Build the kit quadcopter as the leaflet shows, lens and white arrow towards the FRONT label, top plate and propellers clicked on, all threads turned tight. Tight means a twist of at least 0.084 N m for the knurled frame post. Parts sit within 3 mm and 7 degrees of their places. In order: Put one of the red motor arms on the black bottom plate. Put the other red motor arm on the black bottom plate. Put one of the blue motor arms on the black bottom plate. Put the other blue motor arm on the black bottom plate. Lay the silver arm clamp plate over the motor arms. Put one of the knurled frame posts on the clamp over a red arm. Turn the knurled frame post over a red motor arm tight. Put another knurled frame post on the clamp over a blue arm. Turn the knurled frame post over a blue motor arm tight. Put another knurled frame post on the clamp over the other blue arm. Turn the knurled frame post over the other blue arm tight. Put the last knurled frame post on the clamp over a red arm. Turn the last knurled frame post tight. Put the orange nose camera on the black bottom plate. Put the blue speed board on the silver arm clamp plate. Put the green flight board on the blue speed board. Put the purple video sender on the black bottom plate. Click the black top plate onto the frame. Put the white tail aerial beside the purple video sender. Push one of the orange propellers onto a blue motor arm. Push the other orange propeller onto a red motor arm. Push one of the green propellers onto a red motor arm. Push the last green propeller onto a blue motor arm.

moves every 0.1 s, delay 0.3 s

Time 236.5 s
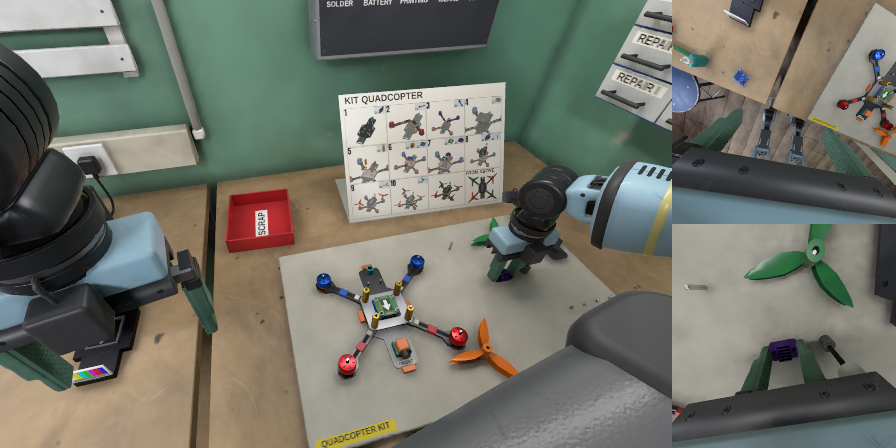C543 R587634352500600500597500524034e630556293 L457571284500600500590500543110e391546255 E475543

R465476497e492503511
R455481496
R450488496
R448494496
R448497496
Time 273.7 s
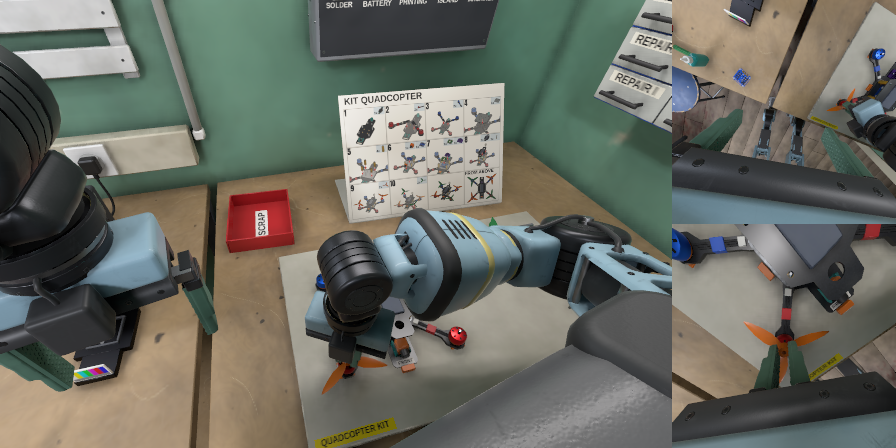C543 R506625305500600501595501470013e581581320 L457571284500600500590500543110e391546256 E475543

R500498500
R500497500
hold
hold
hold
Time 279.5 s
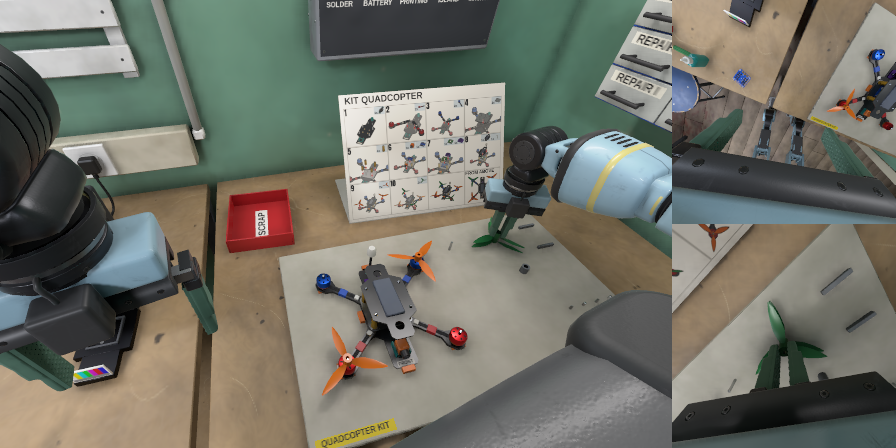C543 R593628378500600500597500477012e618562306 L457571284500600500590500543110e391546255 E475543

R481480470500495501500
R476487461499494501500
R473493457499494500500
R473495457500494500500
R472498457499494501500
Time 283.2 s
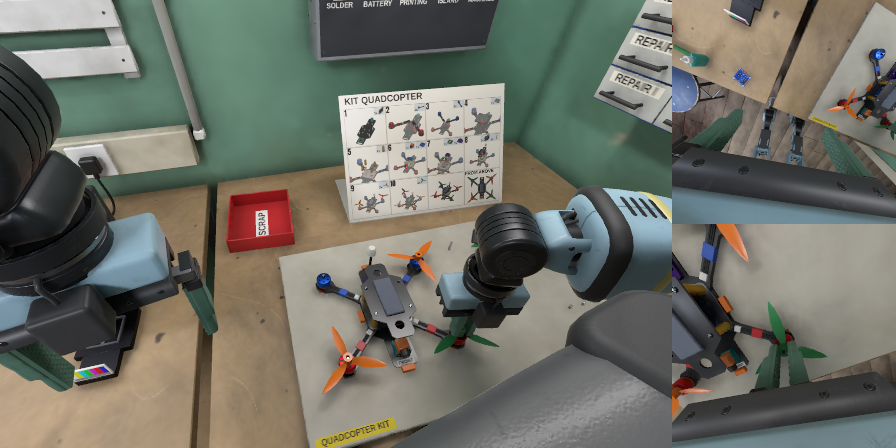C543 R554625317500600500600500503012e627558298 L457571284500600500590500543110e391546256 E475543

hold
R500498500
hold
hold
R500500500
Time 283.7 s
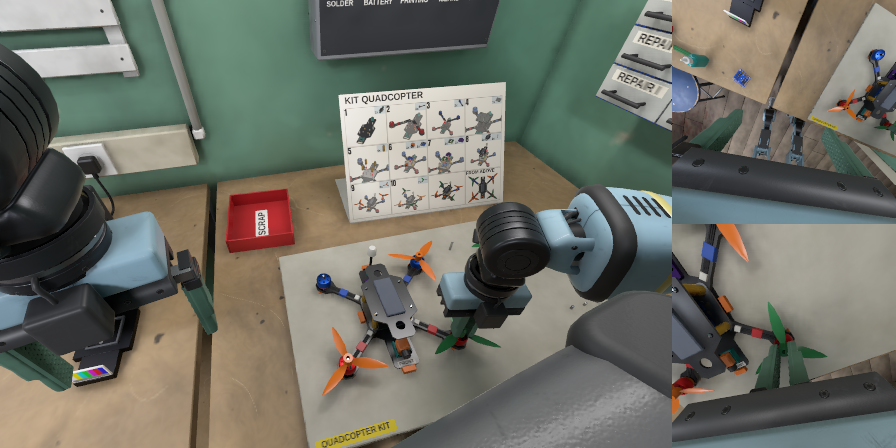C543 R554624316500600500600500503012e627558297 L457571283500600500590500543110e391546255 E475543

R500502500501500500511
hold
hold
R500501500
R500499500
R500491501
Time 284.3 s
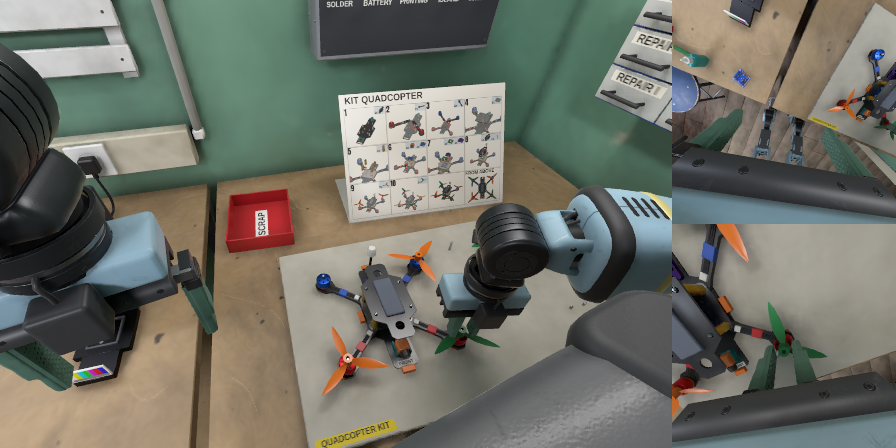C543 R554625317500600500600500504023e627558297 L457571284500600500590500543110e391546255 E475543

R503483504
R512482519500499500500
R522486535500499500504
R528492544499499500500
R530496547500498500500
R529498547
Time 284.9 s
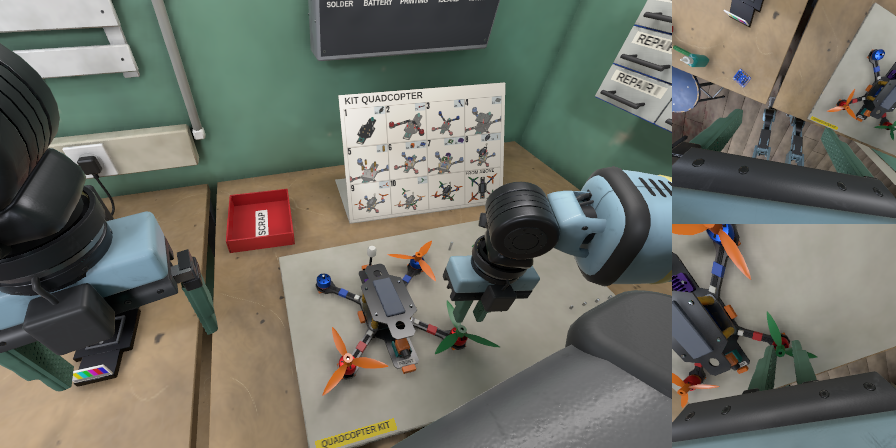C543 R558618324500600500600500504024e629554295 L457571284500600500590500543110e391546255 E475543

R529499546500498500500
R529500546
R529501546501499500500
R530502547501498499500e490504512
R529503546
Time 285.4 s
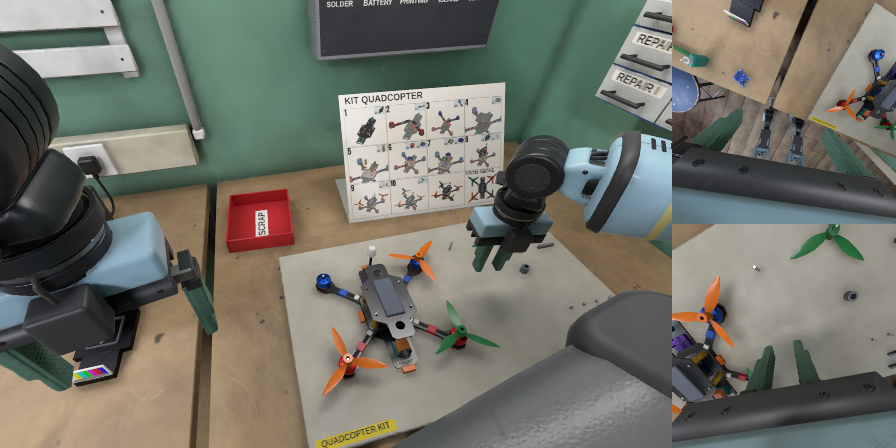C543 R574617349499600499600501508027e629554296 L457571284500600500590500543110e391546255 E475543

R528505546501498499500
R527510542
R520512531
R511512518
R504508508501499499500
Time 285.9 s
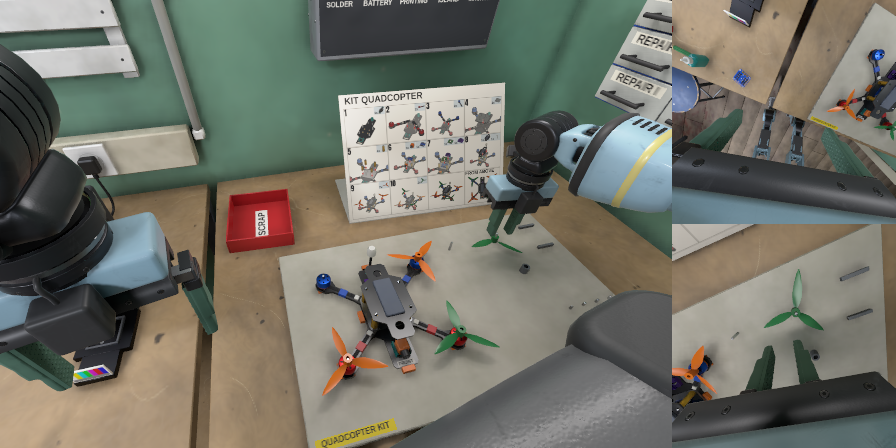C543 R590619373500600499599500511027e621558304 L457571284500600500590500543110e391546255 E475543

hold
hold
hold
R501508500500497500500
R500516500500495500500
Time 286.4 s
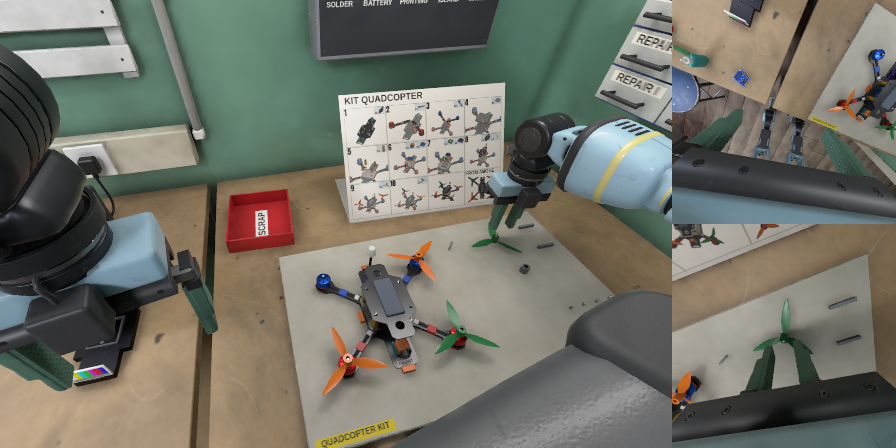C543 R593622378500600500599500512027e619560306 L457571284500600500590500543110e391546255 E475543

R500519500500496500500
R500517500500498500500
R500514500
R500511500
R500506500
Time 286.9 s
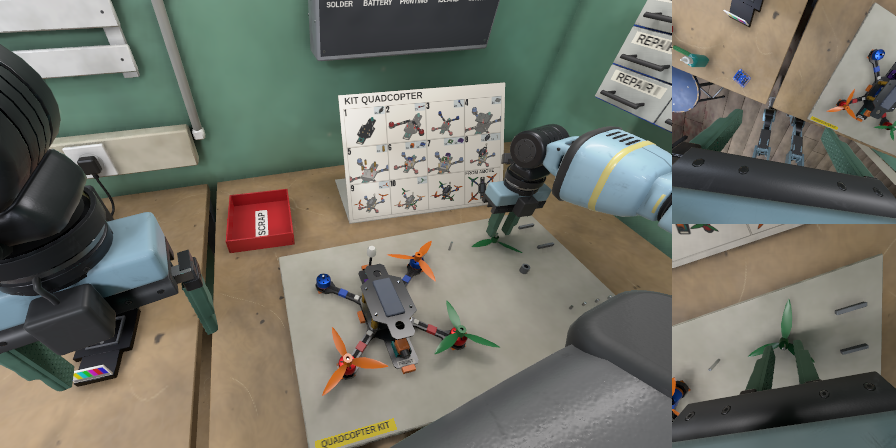C543 R593629378500600500599500517027e618562306 L457571284500600500590500543110e391546255 E475543

hold
hold
R500500500500500500473
hold
hold
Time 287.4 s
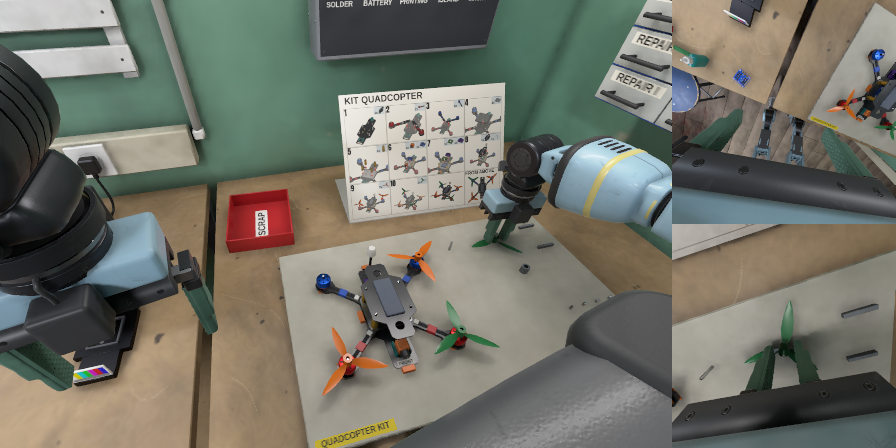C543 R593632378500600500599500517027e617564306 L457571284500600500590500543110e391546255 E475543

hold
hold
hold
R500492500
R500481500
R499467500500501500500
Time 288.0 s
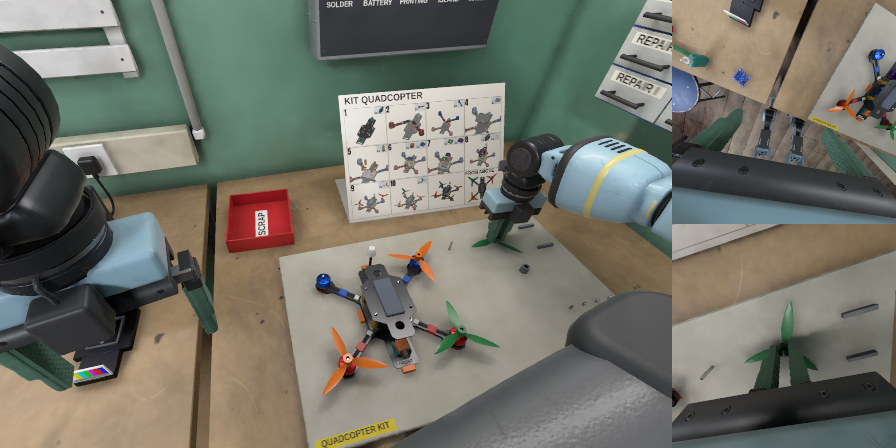C543 R593632378500600500599500517013e617563306 L457571284500600500590500543110e391546255 E475543

R496458499500502500500
R483457494500506500500
R469462490499509500500
R457473486499510500500e495494506
R451483484500511500500
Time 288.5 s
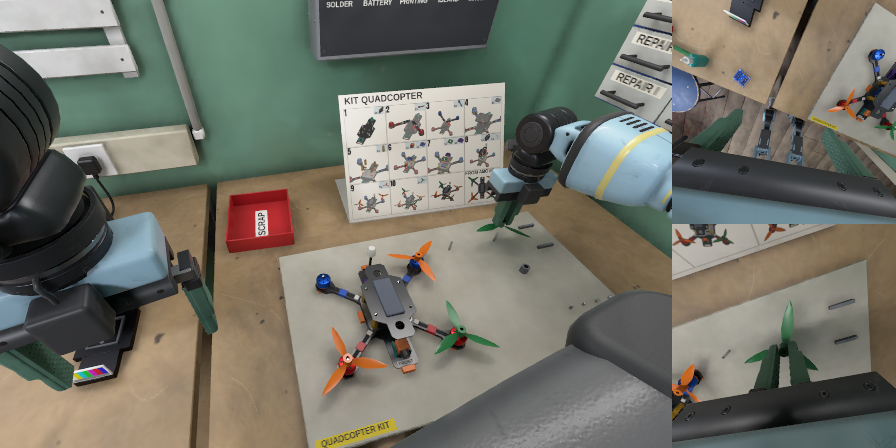C543 R590615377500600501599500513013e619559306 L456571284500600500590500543110e391546255 E475543

R448490482500511500500
R446494483499510501500
R446498483499510501500
R447499482500511501500
R447500482500511500500e476506515
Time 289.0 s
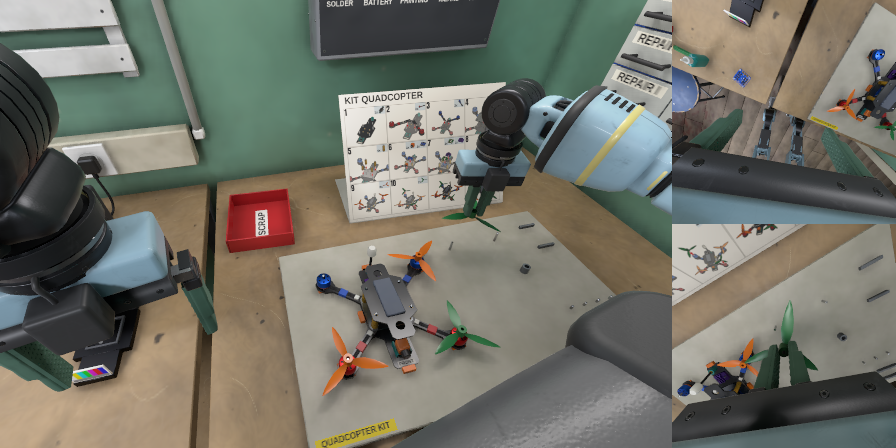C543 R564605369501600500600499493013e614558311 L457571283500600500590500543110e391546255 E475543

R447500482500511500500
R446500483500511500500
R447501482500510500500
R447502482500510500500
R447503482500511501500
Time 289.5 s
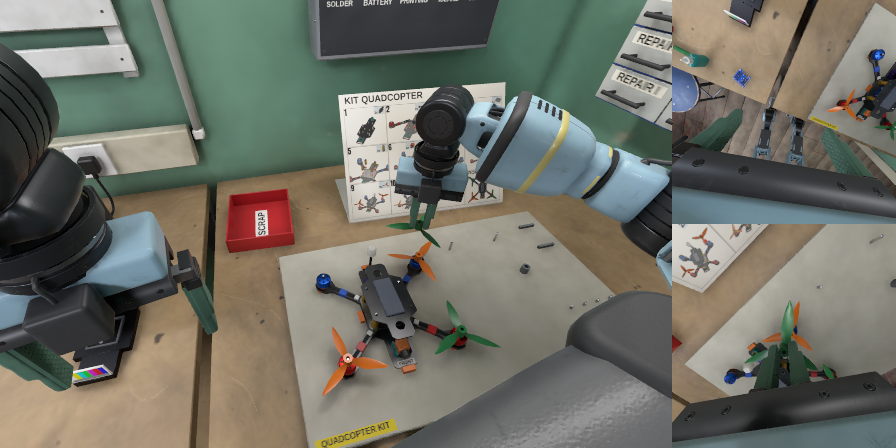C543 R535605359501600500596500473013e600563319 L457571284500600500590500543110e391546255 E475543

R447507483500511501500e460507511
R449512483500511501500
R453520484500510500500
R461527487500509500500
R475527492500507500500
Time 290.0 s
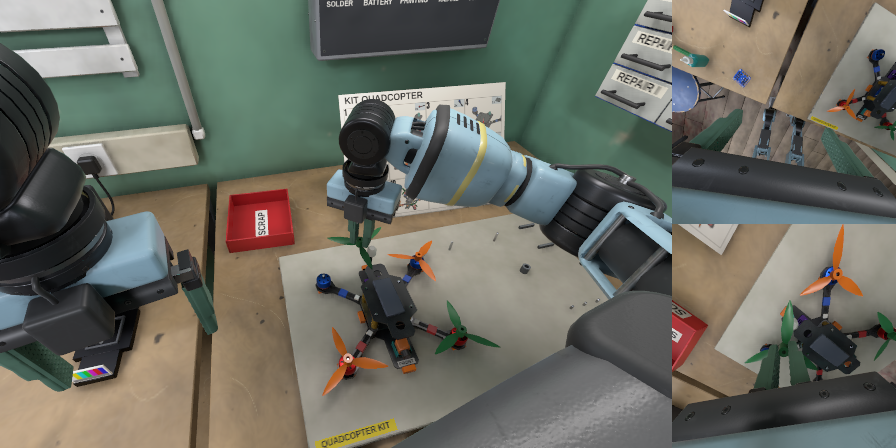C543 R507608350500600500589500454013e579568325 L457571283500600500590500543110e392546255 E475543

R490523496500505500500
R498514499
hold
hold
hold
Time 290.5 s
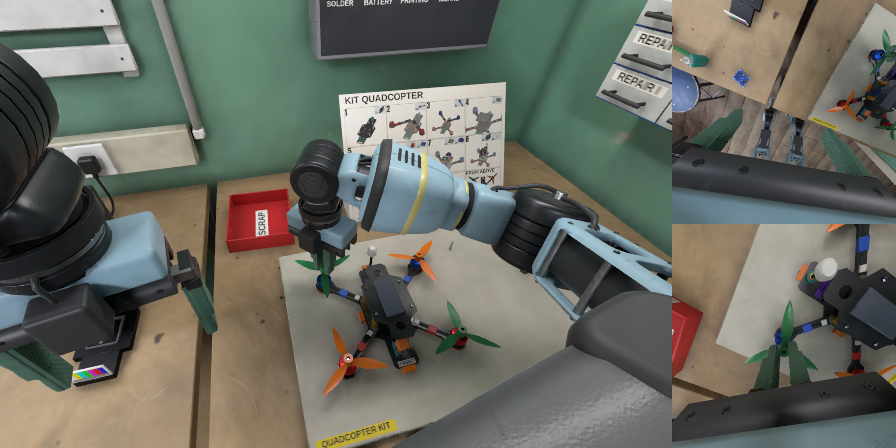C543 R495620346501600500583499445013e568574324 L457571283500600500590500543110e391546255 E475543

R500501500
R500503500501501501500
R500505500
R500506500500500500500
R500507500
R500507500
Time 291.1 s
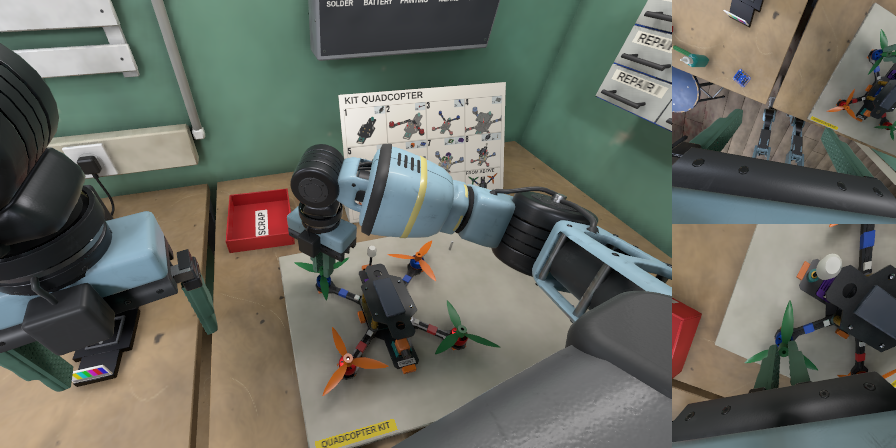C543 R495621346500600501583500444013e569575324 L457571283500600500590500543110e391546255 E475543

R500505500
hold
hold
R500504500
R500508500
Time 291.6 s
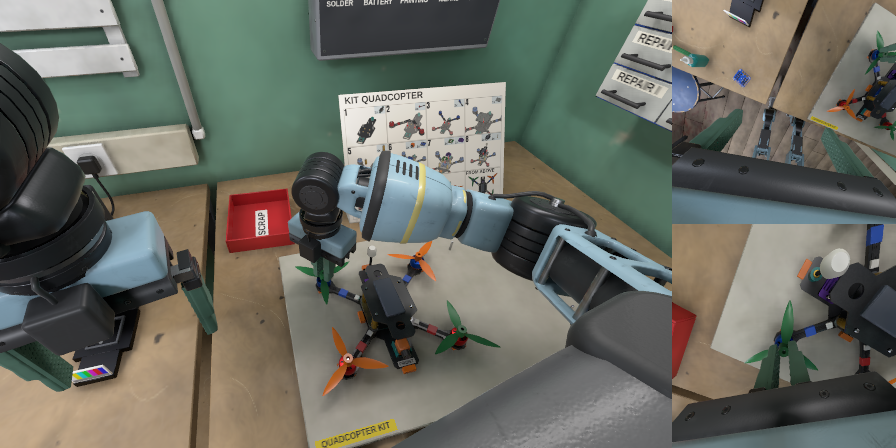C543 R495624346500600501583500444013e569576324 L457571283500600500590500543110e391546255 E475543

R501512500
R501515500
R501516500
R500514500
R500510500
R500506500
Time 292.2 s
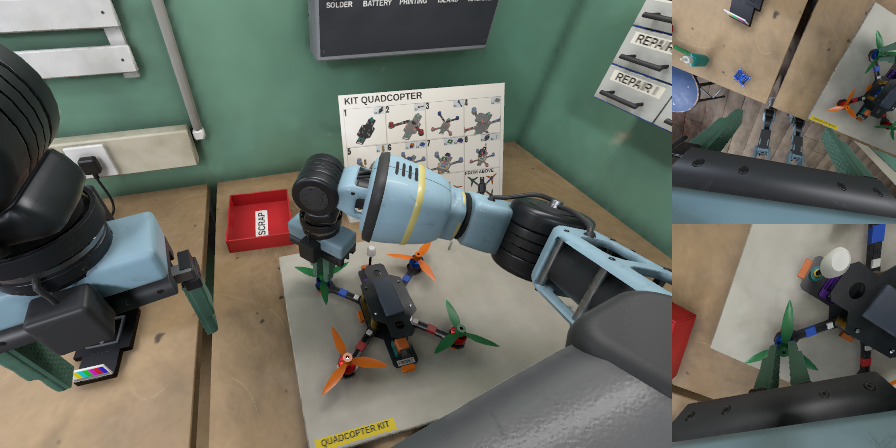C543 R495625347500600501583501444013e568577324 L457571284500600500590500543110e391546256 E475543

R500502500
R500498500e501495501
hold
hold
R500498500
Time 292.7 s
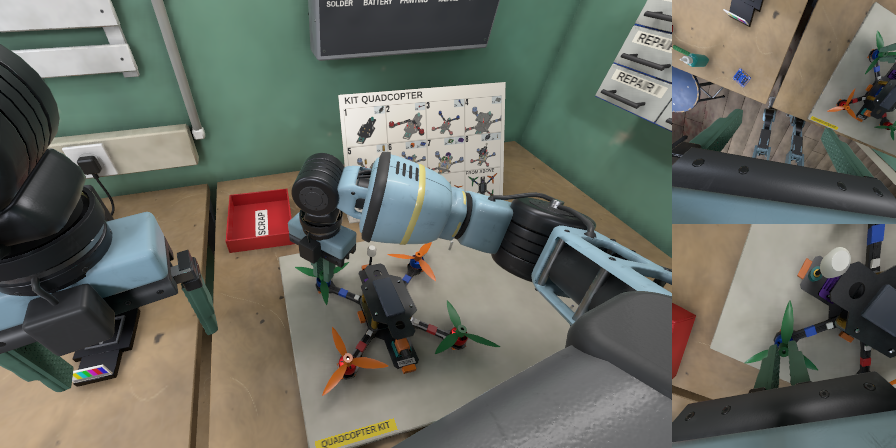C543 R495624346500600501583500444013e569576324 L457571283500600500590500543110e391546255 E475543

hold
hold
R500501500
R500502500500500499510
R500502500500500499509
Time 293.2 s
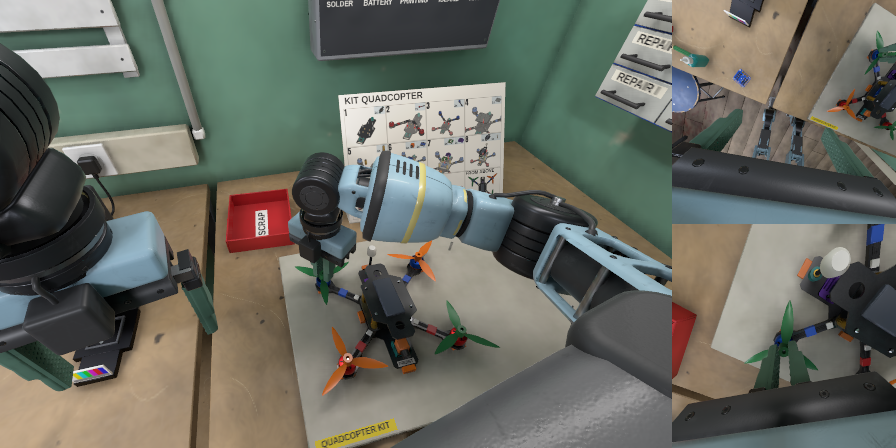C543 R495624346500600500583501444013e569576324 L457571284500600500590500543110e391546255 E475543

hold
hold
R501500500
R501493500
R500483499
R501470498
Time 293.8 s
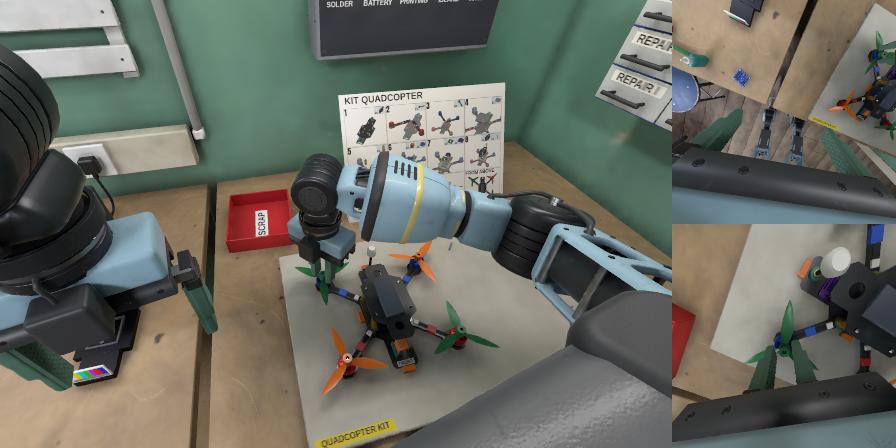C543 R495625346501600501583500444022e569576324 L457571284500600500590500543110e391546255 E475543

R502462495500500500537
R504458492e505477507
R506459488e509466509
R509461484e513462507
R510466481e514465504
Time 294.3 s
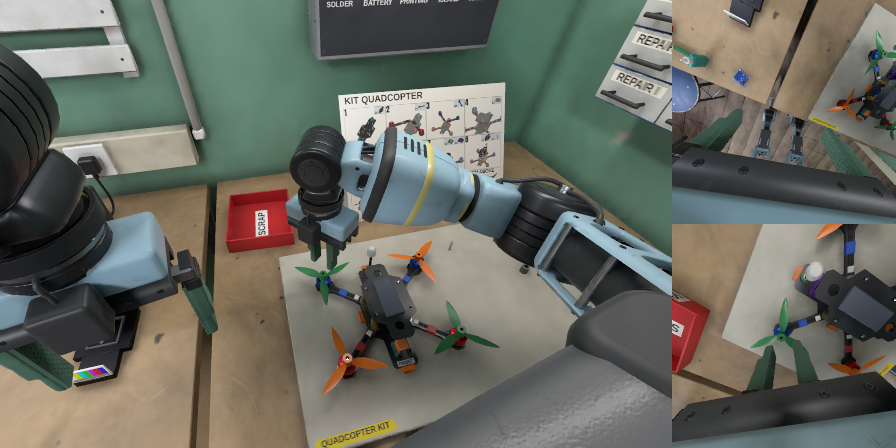C543 R496609344500600501583500444039e570569326 L457571284500600500590500543110e391546255 E475543

R509475483e511477502
R507485487499500500500e507490500
R503493493e503497500
hold
hold
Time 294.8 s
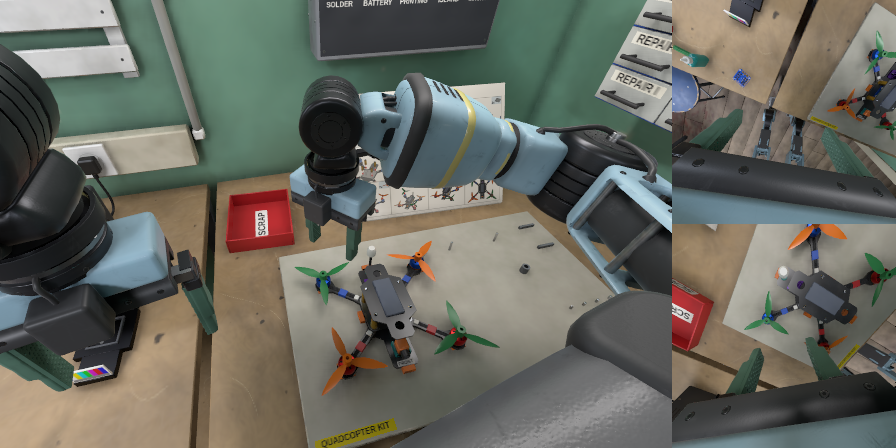C543 R501593335501600501583500444059e575554328 L457571284500600500590500543110e391546255 E475543

hold
hold
hold
hold
hold
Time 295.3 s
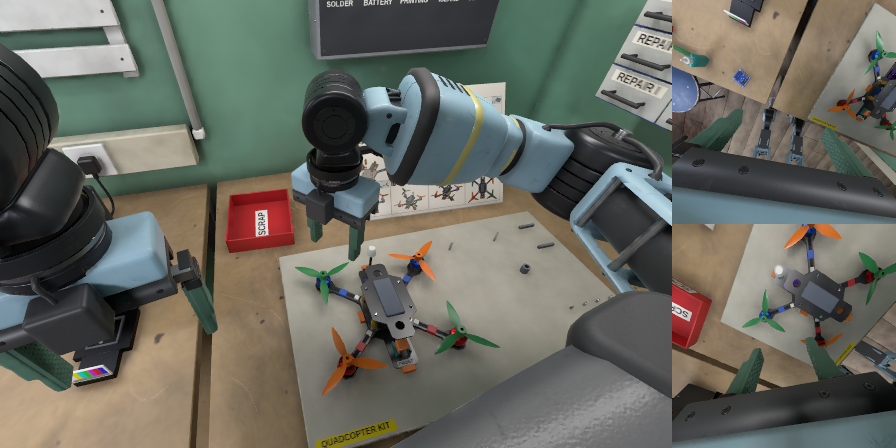C543 R501592335500600501583500444059e576554328 L457571284500600500590500543110e391546255 E475543

hold
hold
hold
hold
hold
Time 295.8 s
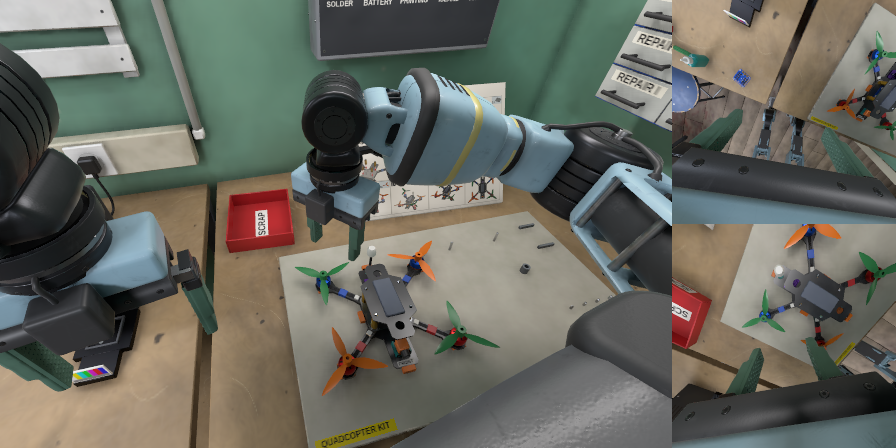C543 R501592335500600500583500444059e576554328 L457571284500600500590500543110e391546255 E475543

done
